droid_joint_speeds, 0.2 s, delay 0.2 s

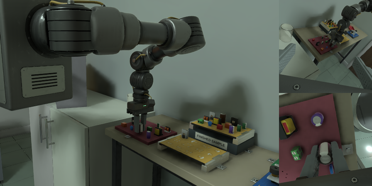R joints 93 22 -115 106 -66 -4 96, 480 -165 37, 0 0 -100, -97 23 0, 23. L joints -8 65 40 135 -56 30 -86, 387 311 333, 42 -86 -28, -86 -47 17, 110. Torso joints 805. Base. Camera -278 -702 387, 79 57 -21, 59 -81 3

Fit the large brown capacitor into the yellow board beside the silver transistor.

[0.31, 0.22, -0.03, 0.16, -0.02, 0.23, -1.01, 0.83, 0.01, 0.01, -0.04, 0.01, 0.02, -0.03, 0.00, 0.00, 0.005, 0.000, 0.000, 0.00]
